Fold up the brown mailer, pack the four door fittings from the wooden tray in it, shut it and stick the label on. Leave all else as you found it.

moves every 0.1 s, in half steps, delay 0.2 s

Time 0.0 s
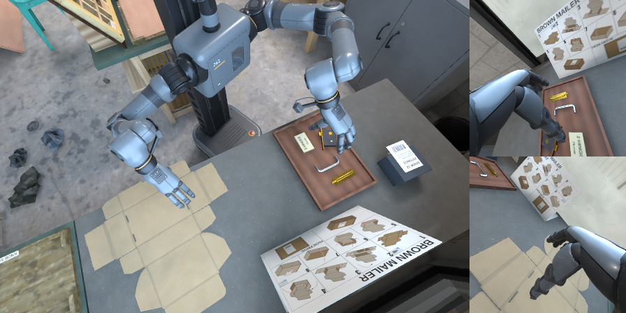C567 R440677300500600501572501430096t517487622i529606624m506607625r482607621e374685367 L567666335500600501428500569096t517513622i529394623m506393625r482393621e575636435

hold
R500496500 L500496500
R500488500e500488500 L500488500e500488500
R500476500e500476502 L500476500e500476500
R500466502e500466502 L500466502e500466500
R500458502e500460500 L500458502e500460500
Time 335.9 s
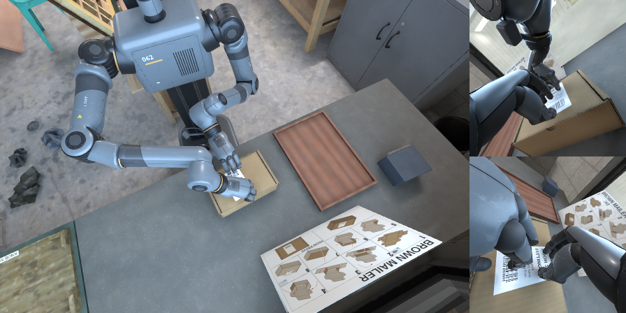C567 R493696298501600500599499488031t517523624i526570625m506570625r485569621e382637321 L482693321521591465450541576020t517471624i525435624m506435625r486435621e503702424

Rt500502500i500500501 L528490506488484490500t500506500i501494500m500495500r499495500
L556478513476468483500t500510500i501490500m500490500r499490500
Rt500503500 L566476515471464480500
Ri500499500m500501501 L570478512471466478500
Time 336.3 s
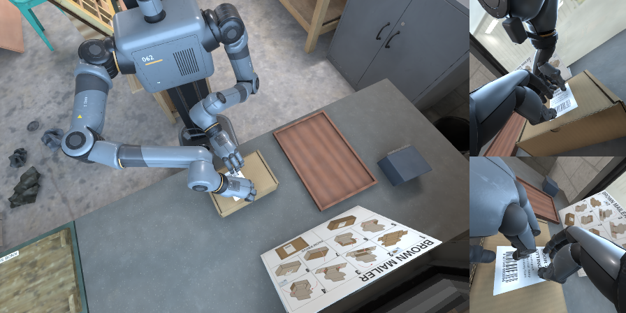C567 R493696298501600500599499488031t517523624i526571625m506570625r485569621e382637321 L486691321528588461446548569025t517474624i525433624m506433625r486432621e504702425

Rt500501500 L571480507475474481500
R496510501 L577482504482484481500
R488496511500502502500 L582482501486488483500
R478480523500506502500 L585484496486488483500
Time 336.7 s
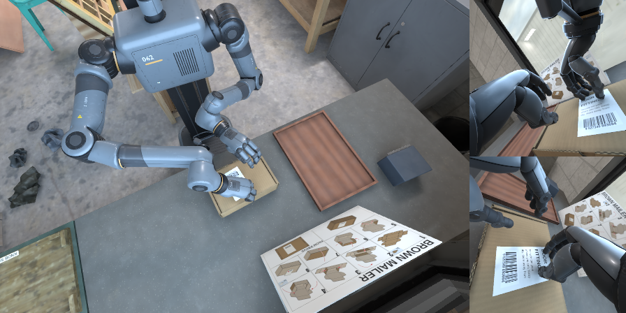C567 R493696298501600500599499488029t517525624i526570625m506569625r485569621e382637321 L502685324549573453442568545039t517481624i526426624m506425625r485425621e508701430

R474480534i500499500 L587484494486486481500
R475490544i500499499m500499499e469486500 L589484494484486481500
R475498546e472492502 L594488488484488483500e538482504
R478502541m500499499 L601490483484488483500
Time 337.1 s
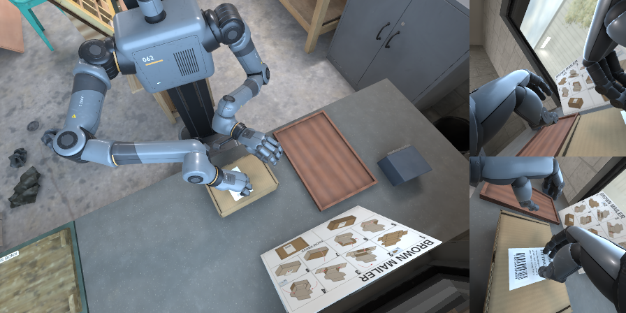C567 R488693304500600500599500485029t517525624i526570625m506571626r485569621e377636321 L522681323564560451449580531040t517481624i526426624m506425625r485425621e516698434

R484520532 L604492480484486481500
R490536522 L596496480486488483500
R496526511 L558496486492494490500
R498512502 L520498496
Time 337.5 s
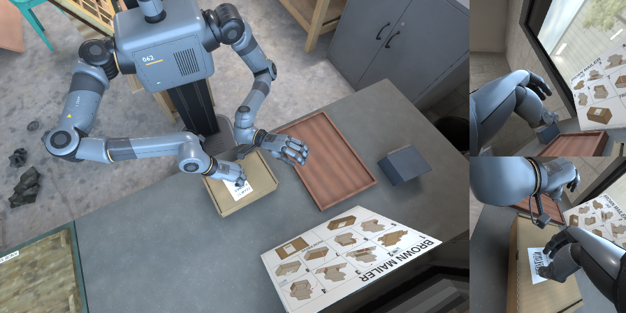C567 R484696312500600500599500485028t517525624i526569624m506569625r485569621e371636322 L545679319575544451458589516040t517481624i526426624m506425625r485425621e523694434

Rt501500500 L502502500
hold
hold
Rt502499500
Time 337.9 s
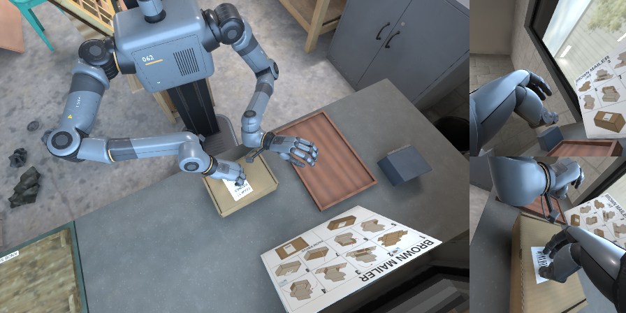C567 R484697313500600499599500485027t516525624i526569624m506569624r485569621e371638322 L550678318578541452461591513040t517481624i526426624m506425625r485425621e525693433

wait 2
L500500500
Ri500500501 L498500500
hold
Rt503499500m500501501
R498512500502500502500
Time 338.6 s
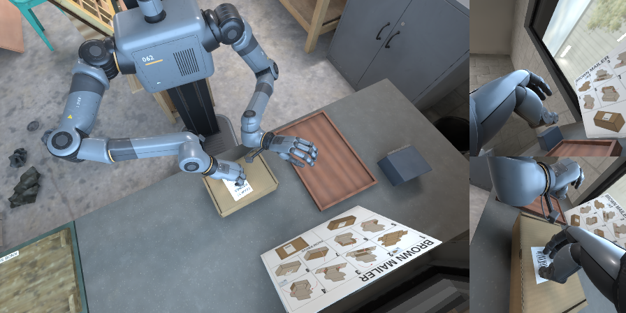C567 R484697313500600499599500486028t516524623i525568625m506569624r485569621e371638322 L549678318577541452461591513040t517481624i526426624m506425625r485425621e525693433

Ri500501500
R498492500t500494500i501508500m500507501r499506500 L509492502500498500500t500505500i500495500m500495500r500495500
R496456501500504502500t498489500i501515500m500515501r499511500 L522478510500494500500t500510500i501490500m500490500r499490500
R493430497500510500500t498486500i502517500m500518500r499515500 L532468516500490500500
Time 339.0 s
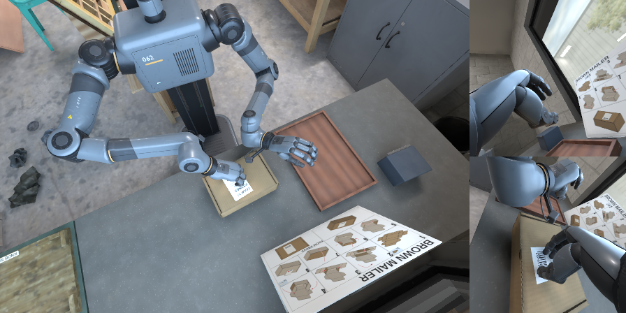C567 R484697313501600500599499485029t519524623i525568625m506569624r485569621e371638322 L550678318578541452461591513040t517481624i526425624m506425625r485425621e525693433

R483434495500520500500i501510500m500511499 L535464519500490500500
R468448493500526502500m500504499e472468504 L534464517500492500500
R454454485500528502500 L534466515500492500500
R439462480500526500500m500499500 L534468515500490500500e514488499
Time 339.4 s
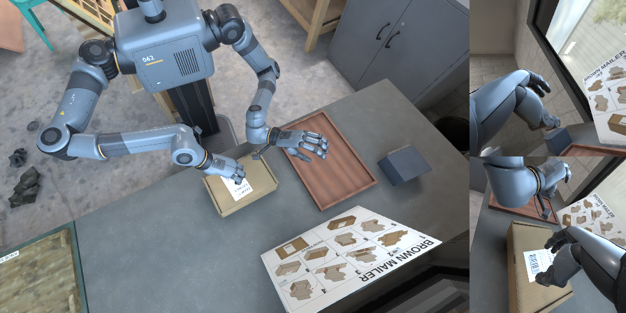C567 R481684312500600500597500475059t517510623i527585625m506586625r484584621e368633322 L557671321580541457460591511059t517491624i527416624m506415625r484415621e526693433

R424468477502526500500 L534466517500490498500e514488499
R411472474502526500500 L525472513500492498500
R402478472500526500500
R395484469500524502500 L500498502
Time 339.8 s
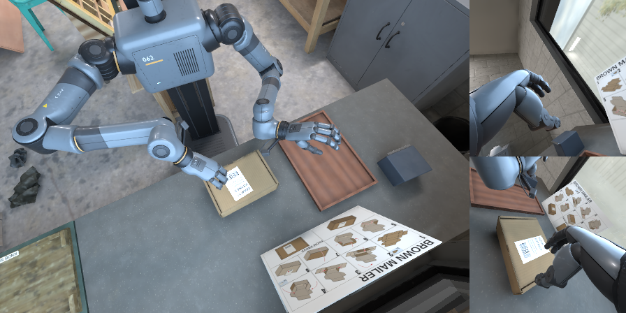C567 R466676308501600501589500455060t517509623i527585625m506585624r484585621e356626326 L564664325583540463459591508059t517491624i527416624m506415625r484415621e529690433

R389490466500524502500
R411496474500518502500
R457498489 L500500500
R493500497
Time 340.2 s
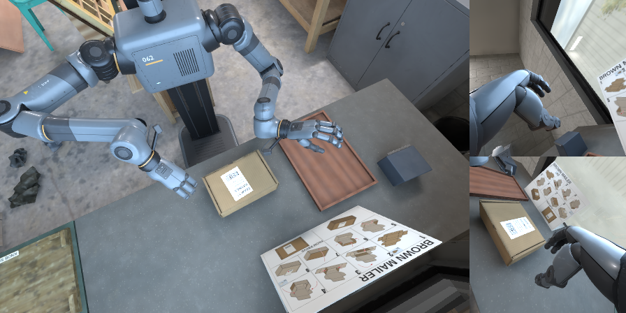C567 R443672301501600500579500439060t517509623i527585625m506585624r484585621e337621337 L565663325584540463460591508059t517491624i527416624m506415625r484415621e529690433

R503502497500500500500
hold
hold
hold
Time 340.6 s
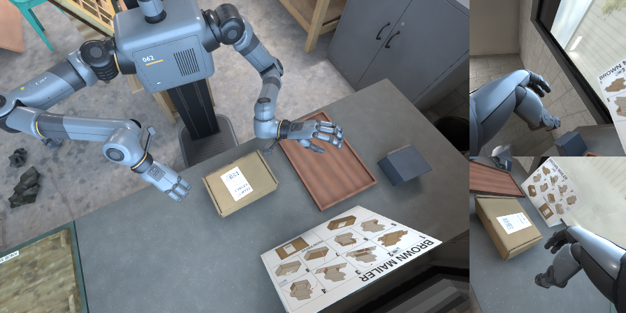C567 R440672300500600500578500438060t517509623i527585625m506585624r484585621e333620341 L565663325584540463459591508059t517491624i527416624m506415625r484415621e529690433

hold
L500500500
hold
hold
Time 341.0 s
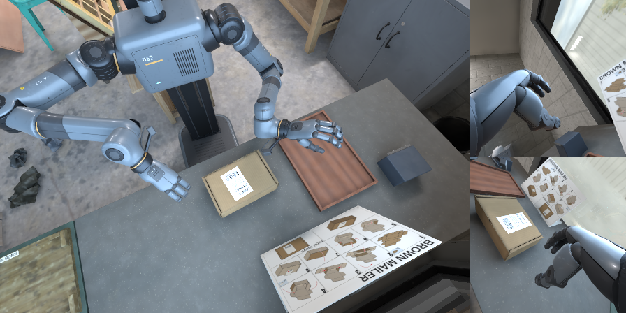C567 R440672300500600500579500438060t517509623i527585625m506585624r484585621e333620341 L565663325584540463460591508059t517491624i527416624m506415625r484415621e529690433

hold
hold
hold
hold
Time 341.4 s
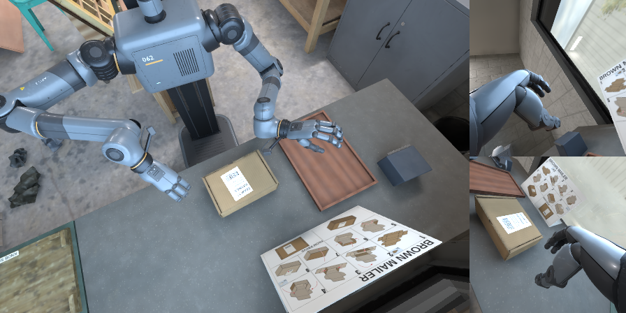C567 R440672300500600500579500438060t517509623i527585625m506585624r484585621e333620341 L565663325584540463460591508059t517491624i527416624m506415625r484415621e529690433

hold
hold
hold
hold
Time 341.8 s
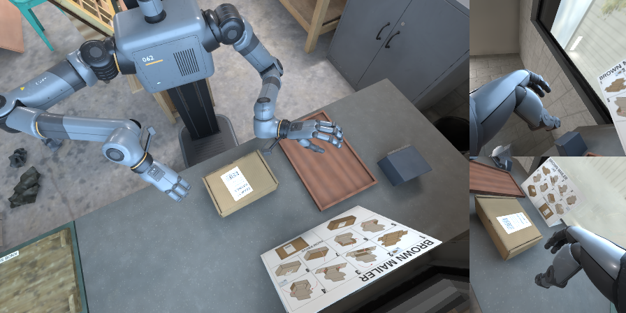C567 R440672300500600500579500438060t517509623i527585625m506585624r484585621e333620341 L565663325584540463460591508059t517491624i527416624m506415625r484415621e529690433

done
